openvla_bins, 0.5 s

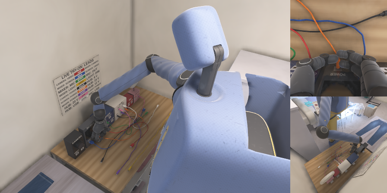R -322 301 1545, -11 75 65, -56 50 -66, 0, tips 0 -12 159, 15 3 161, -15 12 160. Base. Camera 1234, 4 -79 -61

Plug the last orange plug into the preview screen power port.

122 125 130 128 128 128 0 128 130 126 128 126 126 128 126 126 128 128 128
